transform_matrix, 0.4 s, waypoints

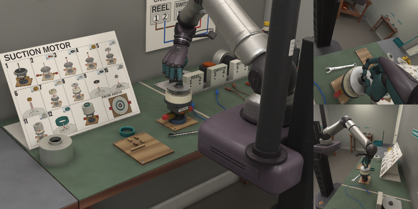R 570 -151 153, 0 0 -100, -46 89 0, 0, tips 10 37 107, 26 55 108, 6 44 72, -10 41 64, -22 40 58. Base. Camera -594 898 808, 70 -57 -43, -63 -78 2
matrix: -0.886 -0.464 0.002 0.570 -0.464 0.886 0.001 -0.151 -0.002 0.000 -1.000 0.153; gripper: 0.000; thumb: 0.010 0.037 0.107; index: 0.026 0.055 0.108; middle: 0.006 0.044 0.072; ring: -0.010 0.041 0.064; little: -0.022 0.040 0.058
base: 0.000 0.000 0.000

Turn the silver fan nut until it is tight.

matrix: -0.886 -0.464 0.001 0.570 -0.464 0.886 0.001 -0.151 -0.001 0.000 -1.000 0.152; thumb: 0.016 0.041 0.104; index: 0.021 0.052 0.106
